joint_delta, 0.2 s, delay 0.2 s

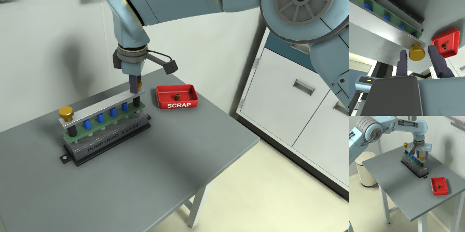R joints -2 54 8 63 -29 75 -54, 712 65 147, 0 0 -100, 69 -73 0, 41. Torso joints 529. Camera 297 335 527, 50 -52 -69, -65 -75 8

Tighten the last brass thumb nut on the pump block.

R562498602522410498055500
